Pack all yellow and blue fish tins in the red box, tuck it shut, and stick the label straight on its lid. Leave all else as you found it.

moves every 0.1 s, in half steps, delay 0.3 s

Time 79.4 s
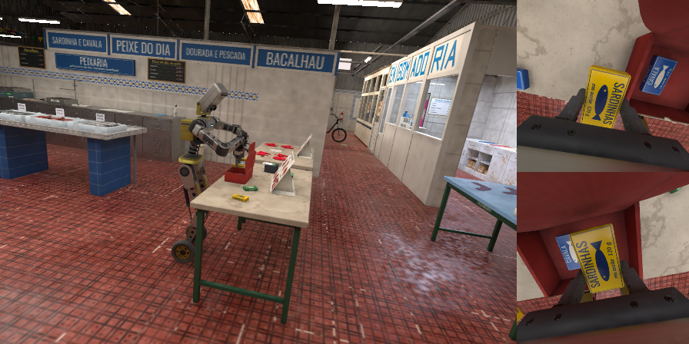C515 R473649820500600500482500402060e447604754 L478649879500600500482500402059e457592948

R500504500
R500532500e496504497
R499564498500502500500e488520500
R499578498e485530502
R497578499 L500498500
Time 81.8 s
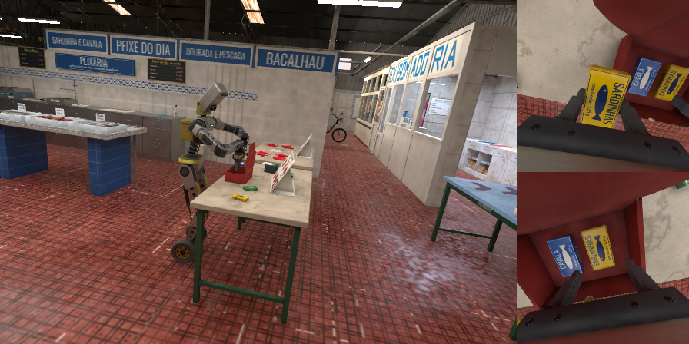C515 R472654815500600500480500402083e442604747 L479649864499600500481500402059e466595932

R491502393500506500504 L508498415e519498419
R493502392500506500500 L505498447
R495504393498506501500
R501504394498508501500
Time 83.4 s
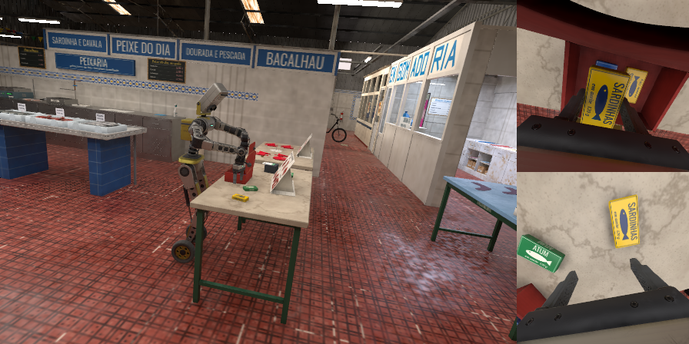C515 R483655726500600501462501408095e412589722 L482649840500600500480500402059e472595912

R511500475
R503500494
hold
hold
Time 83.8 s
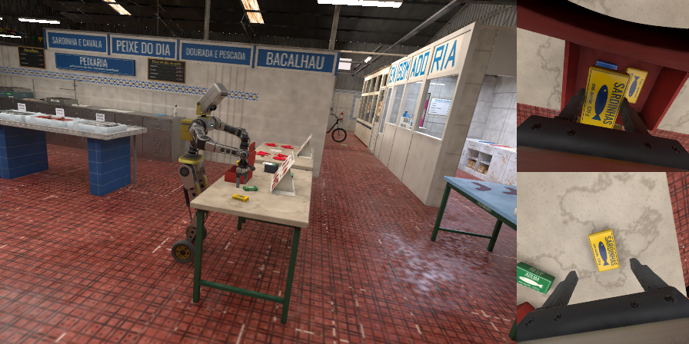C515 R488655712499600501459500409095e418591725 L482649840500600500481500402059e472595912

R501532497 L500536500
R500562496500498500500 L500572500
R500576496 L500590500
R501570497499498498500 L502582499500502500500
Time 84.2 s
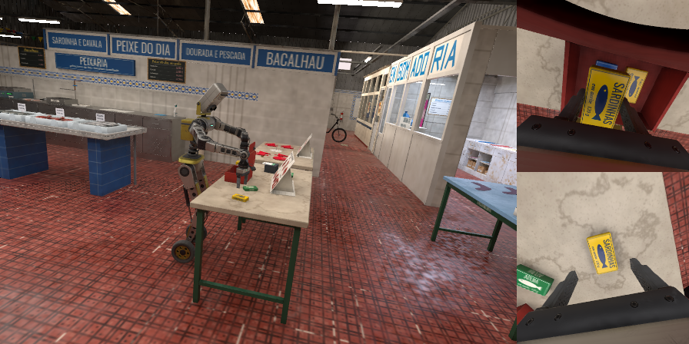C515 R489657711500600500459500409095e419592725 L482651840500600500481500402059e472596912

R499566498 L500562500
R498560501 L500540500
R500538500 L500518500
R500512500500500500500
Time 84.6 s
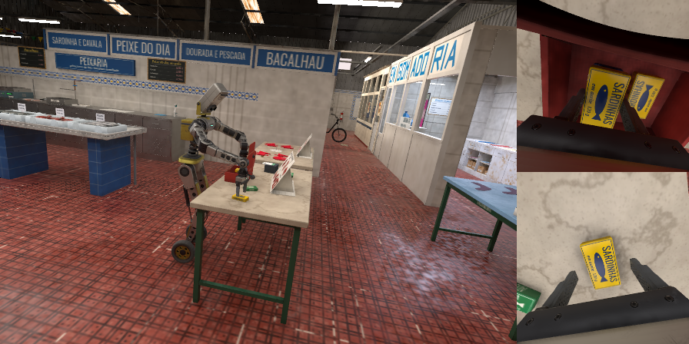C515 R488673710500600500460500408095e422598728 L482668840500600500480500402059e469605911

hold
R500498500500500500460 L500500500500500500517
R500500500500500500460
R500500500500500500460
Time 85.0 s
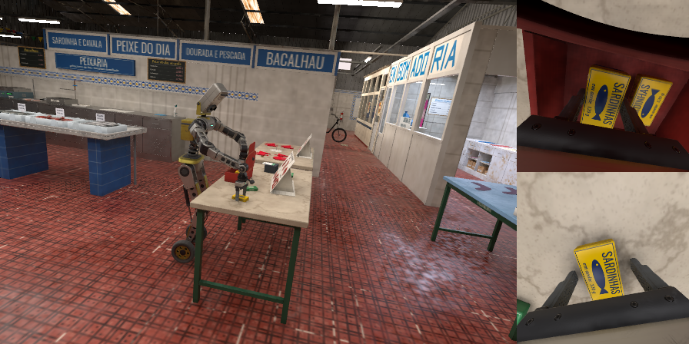C515 R488678710500600500460500408095e423600730 L482671840500600500480500402059e469606910

R500500500500500500460
R500500500500500500490
R500500500500500500490
R500500500500500500490
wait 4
R500460500 L500458500
R497422504 L499418503500498500500e517458509
R491412517e468456472 L498412517500492500500
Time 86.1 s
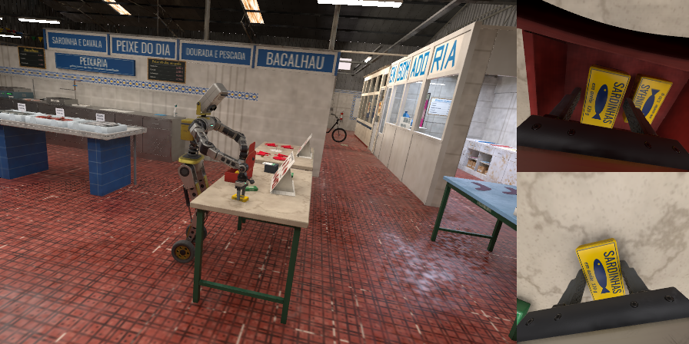C515 R488678710500600500460500408060e423600730 L482671840500600500480500402076e469606910

R480430534500498500500 L497432536500486500503
R467454560501496502500 L498462567500472500500
R456472577503496501500 L497488593500462500500
R449484590502494499500 L495502606501456502500
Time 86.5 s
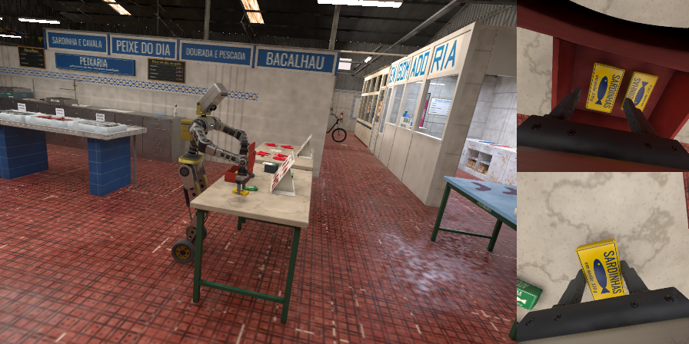C515 R487664712500600499460499408060e416592724 L482656842500600500483500401076e471598915

R447488594500494500500 L494504609501454502503
R445490595501494502500 L496502608500454500500
R446490596 L496502608500454500500
R450490596503496501500 L496504608501454502500e442480585
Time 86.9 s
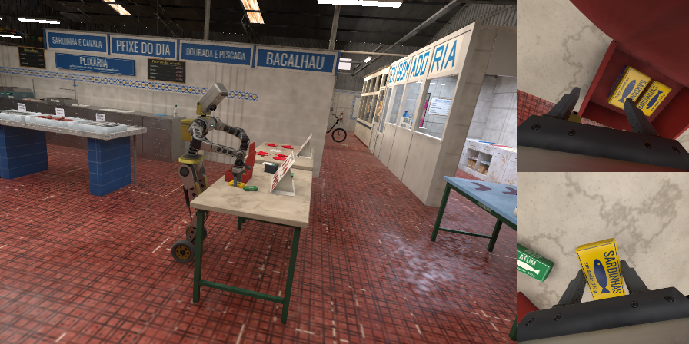C515 R477658729501600499464500407060e406588720 L481653862500600500512500401082e464597935

R459490596500494500500 L496504608501456502505
R469490597500494500500 L496502608502456499500
R480490600501494502500 L494502609502454499500
R494488600501494502500e550524516 L496504608500454500500
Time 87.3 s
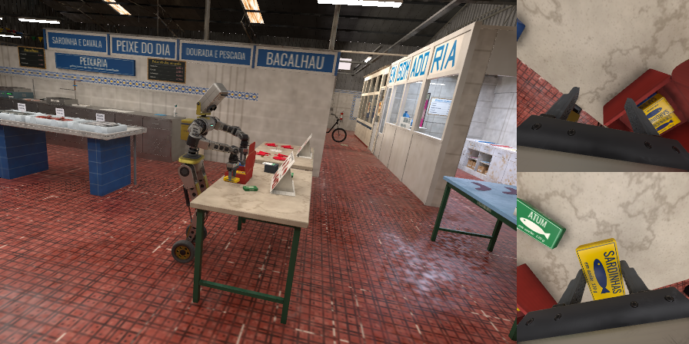C515 R467656747500600500467500406060e402587719 L480654883500600499541500409082e455595950

R505488600502494499500e564526524 L496504608500454500504
R517488600502494499500 L496504608501456502500
R525490603 L496502608501456502500
R532490603500496500500 L496502608500454500500
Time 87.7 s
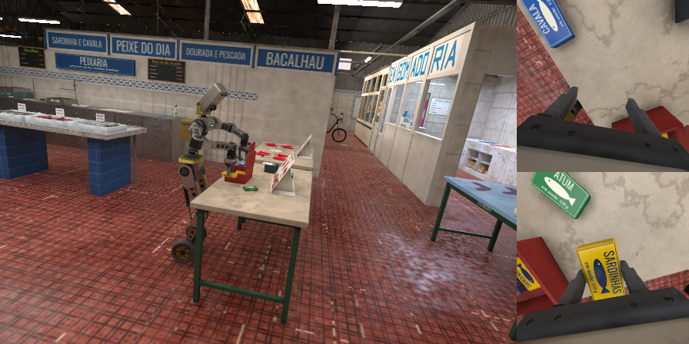C515 R463654768500600500471499404060e409591721 L479654906500600500569499428087e439590965

R534490602500494500500 L496502608500454500504
R534488602500494500500 L494502609500456500500
R534488602500494500500 L496502600500458500500
R535488600502494499500e571508579 L496502564500474500500
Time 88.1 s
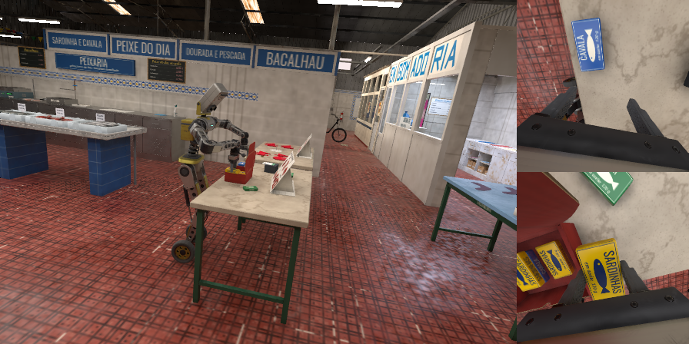C515 R469651793500600500475500403060e431600735 L478655932500600500591500459095e420581974

R532490590502496499500e560502574
R520494557 L500500500502500499500
R507498526500498500500
hold
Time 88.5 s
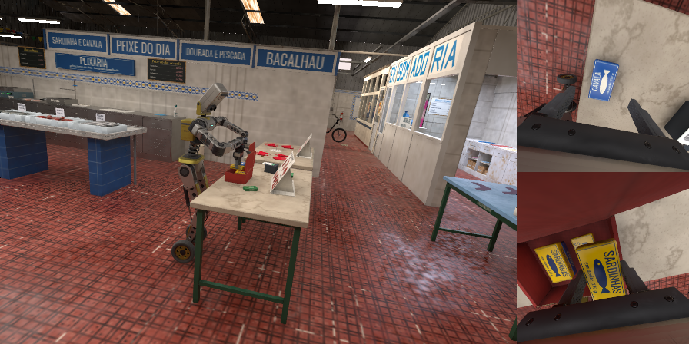C515 R476649814500600500479500402060e446603752 L477655949500600499598500482095e414577976

R501498502
hold
hold
R500536500 L499532498
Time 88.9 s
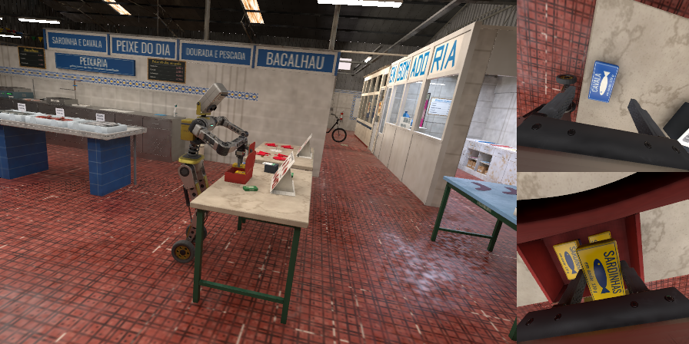C515 R478649820500600500480500402060e448603755 L477655949500600500598500482095e414577976

R500572500 L497564499
R500590500 L497576499
R500582500 L498570501
R499562498 L498566501
R500540500 L500560500
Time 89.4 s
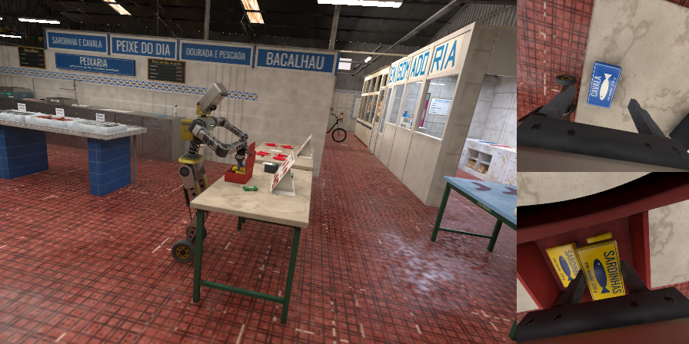C515 R478659820500600500480500402060e447606755 L477664948500600500598500481095e416579975

R500518500 L500536500
R500506500
hold
R500500500500498500517 L499498498500500500460
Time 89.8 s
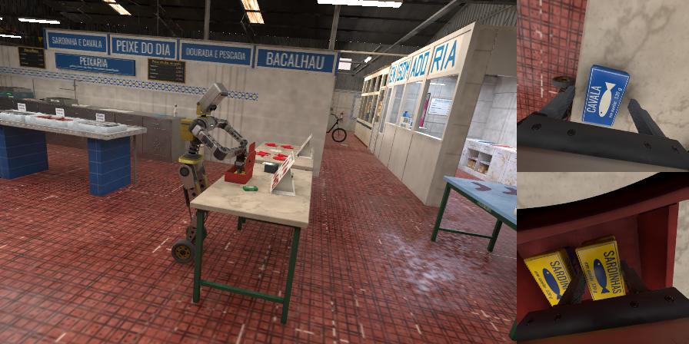C515 R478671820500600500480500402060e444612756 L477678948500600500598500481095e421585974

L500500500500500500460
L500500500500500500460
L500500500500500500460
L500500500500500500490
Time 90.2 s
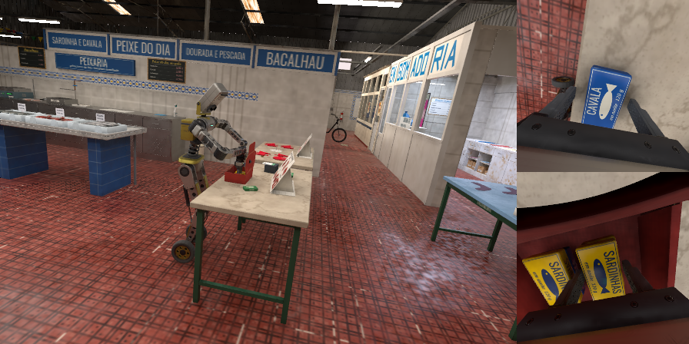C515 R478671820500600500481500402077e444612756 L477678948500600500598500481062e421585974

L500500500500500500490
L500500500500500500490
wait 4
R500456500 L500460500
R499412498500500500496e517462489 L500422496
R499398489501492497500e515452478 L501414481500508500500
R498408480503480496488 L502430462500516500500
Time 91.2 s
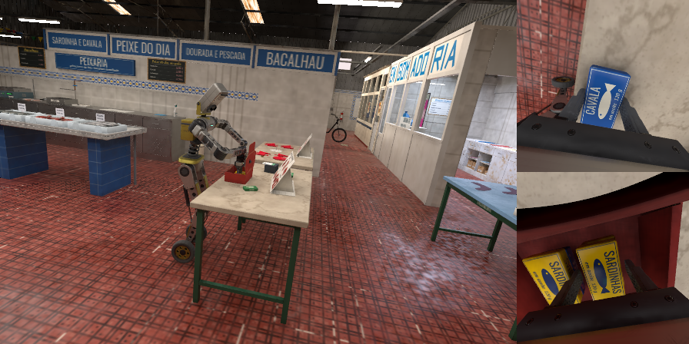C515 R478668820500600500481500402077e444611756 L477675948500600500598500481059e420584974

R499418466505464493500 L505452435500528500500
R499424453508450489491 L505472410500536500500
R496428447509444488500 L506484396500542500500e556524481
R496428447509444488492 L505488394501544502500e563524477
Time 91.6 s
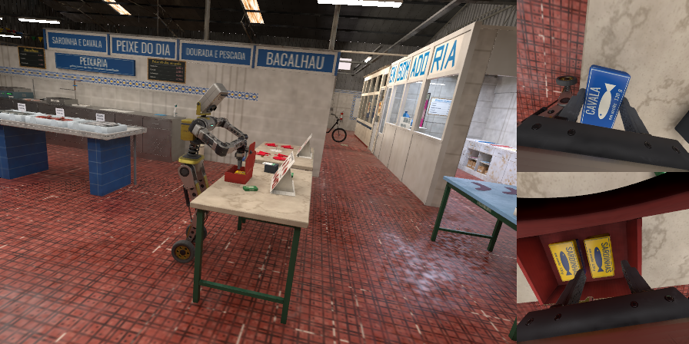C515 R478649817503600502491502400065e446604752 L477661943501600500596500474059e417580975

R497430449508444489500 L505488394498546501500
R497430449508444489491 L504488392498546501500
R497430449509444488500 L506486391500546500500
R499432448508444486495 L505488390500546500500
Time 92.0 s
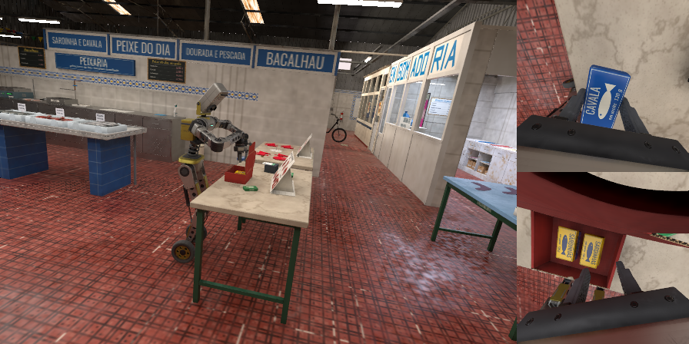C515 R477634806510599511532507405048e439595739 L478657921500600500583500445059e427584972

R507444450508444486500 L504488392500544500500
R517458456508444489500 L505488394500544500500e573518434
R533478461508444489500 L504488392497544499500e572512423
R547496465508444486500 L506488391497544499500
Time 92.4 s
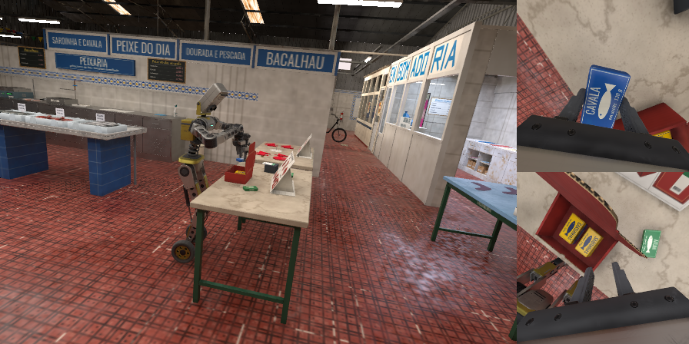C515 R477618794513597523572507431034e426586728 L479654895500600500557500418059e447593959

R557510466508444486500 L506488391500546500500
R557514471507446487500 L507488393500546500500
R536510482504466491500 L504488392500544500500
R513504495 L504488395500544500500
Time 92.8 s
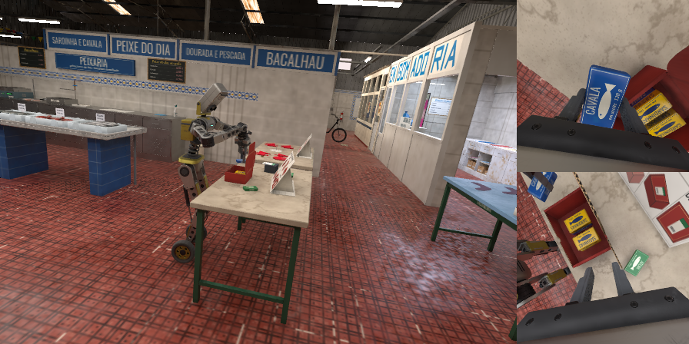C515 R484615787510594532592504461034e425586727 L480652874500600500530500405059e458595946

L504486397499544498500e535488403
L505488406497540499500
R498500501500500500500 L503492439497526499500
R498500501 L501496472
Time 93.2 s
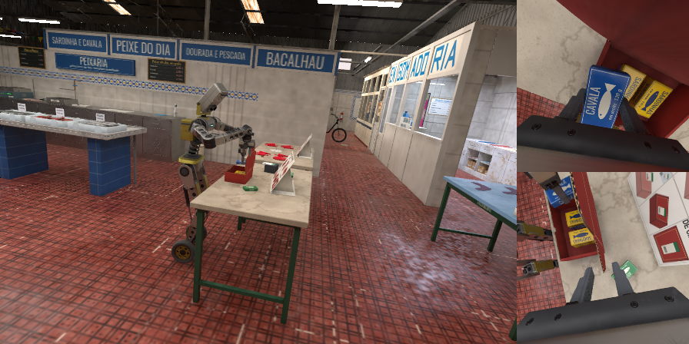C515 R491617783507593537598500481034e427588729 L481650852500600501497501400059e469597925

L502498495500502500500
hold
hold
hold
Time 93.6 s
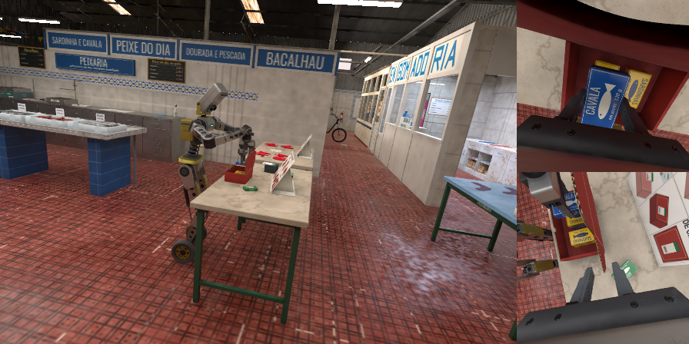C515 R491617784507593537598500481034e427588729 L482649840500600500481500402059e472595912

L500528500
L500556500500502500500
L500566500
L500556500
L499542498
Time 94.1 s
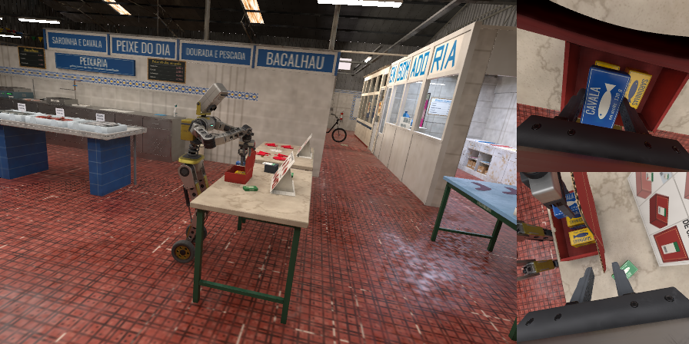C515 R491617784507593537598500481034e427588729 L482653840500600500481500402059e471598912

L500530500500500500517
L500516500
hold
hold
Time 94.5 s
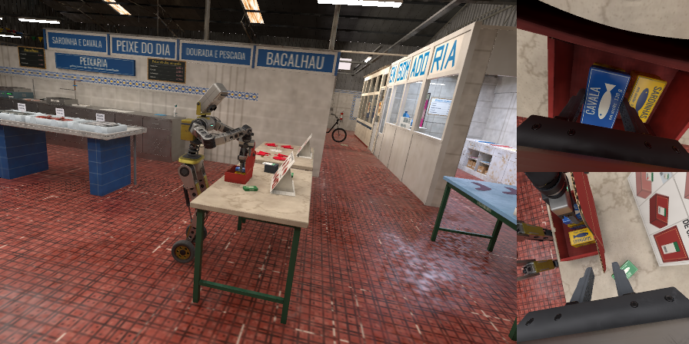C515 R491617784507593537598500481034e427588729 L482663840500600500480500402059e470602911

hold
hold
L501460502499502498500
L501420506499506498493
L508410518496520497500e512450530
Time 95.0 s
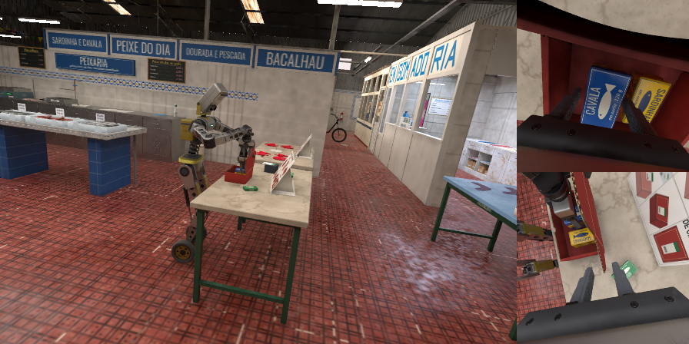C515 R491617783507593537598500481034e427588729 L482665840500600500480500402076e470603911

L510422531493534495489
L513428541490546494500
L515432544489550492492
L517434548489552492500
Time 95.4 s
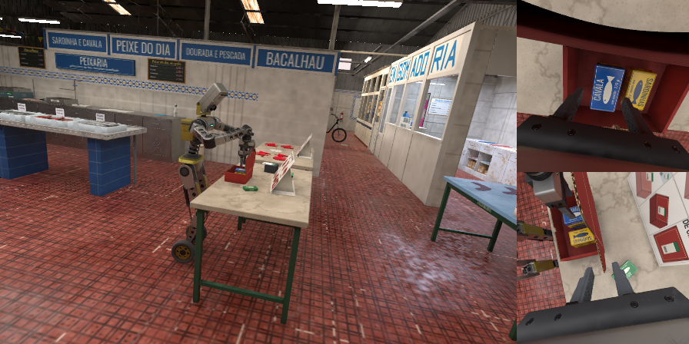C515 R491617783507593537598500481034e427588729 L483650843502600498470498405061e471597914

L517434548487552493492
L516432546487554493500
L515432547489554492493
L516434546489552492500
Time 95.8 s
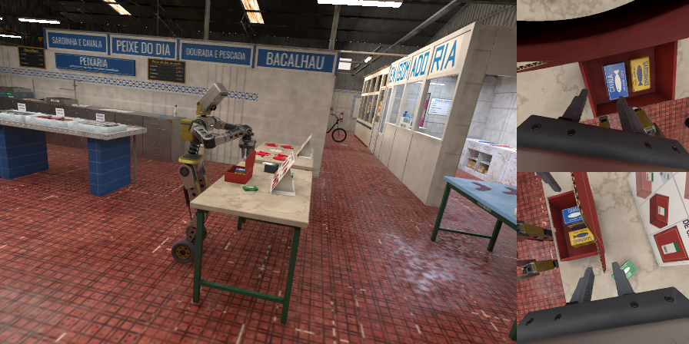C515 R491617783507593537598500481034e427588729 L487633854505599486433493426045e469587931

L519440542489552492495
L527452536488554491500
L534466529488554491500
L546484520489552492500
